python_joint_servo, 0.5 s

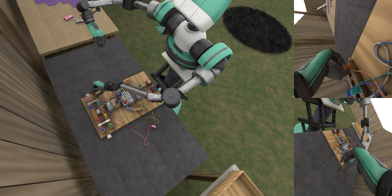R joints 75 72 -60 86 122 -95 -99, 453 -345 224, 19 8 -98, -39 92 0, 11, tips 22 31 124, 21 63 126, 5 50 120, -9 33 67, -20 34 60. L joints 73 8 -92 65 44 -25 -25, 622 -126 47, 71 2 -70, -2 100 1, 8, tips 22 -31 124, 21 -64 125, 5 -44 117, -9 -33 67, -20 -34 60. Torso joints 281. Base. Camera 671 409 928, -34 -33 -88, -83 55 12
right.servo_j([1.307, 1.252, -1.050, 1.502, 2.126, -1.661, -1.736])
right.gripper.move(0.011)
right.move_thumb(0.022, 0.031, 0.124)
right.move_index(0.021, 0.063, 0.126)
right.move_middle(0.005, 0.050, 0.120)
right.move_ring(-0.009, 0.033, 0.067)
right.move_little(-0.020, 0.034, 0.060)
left.servo_j([1.275, 0.143, -1.598, 1.136, 0.760, -0.437, -0.439])
left.gripper.move(0.008)
left.move_thumb(0.022, -0.031, 0.124)
left.move_index(0.021, -0.064, 0.125)
left.move_middle(0.005, -0.044, 0.117)
left.move_ring(-0.009, -0.033, 0.067)
left.move_little(-0.020, -0.034, 0.060)
torso.move(0.281)
base.move(0.000, 0.000, 0.000)

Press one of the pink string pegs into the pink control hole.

right.servo_j([1.308, 1.251, -1.050, 1.502, 2.125, -1.662, -1.734])
right.move_little(-0.019, 0.034, 0.060)
left.servo_j([1.290, 0.173, -1.588, 1.193, 0.763, -0.472, -0.428])
left.move_thumb(0.021, -0.031, 0.125)
left.move_index(0.021, -0.062, 0.126)
left.move_middle(0.005, -0.045, 0.116)
left.move_ring(-0.009, -0.033, 0.068)
left.move_little(-0.019, -0.035, 0.060)
